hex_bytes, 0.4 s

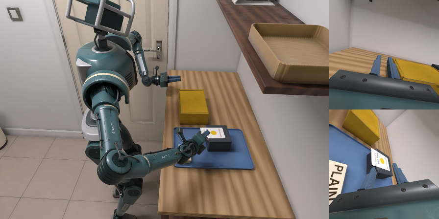R 194 763 762, 55 30 78, 46 -89 2, 46. L 104 768 1291, 99 -12 0, 0 -1 -100, 18. Base. Camera 1750, 1 62 78, 100 -2 0

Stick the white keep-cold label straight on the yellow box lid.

8E76F298B8118277F3949800800800800800800D64800800800
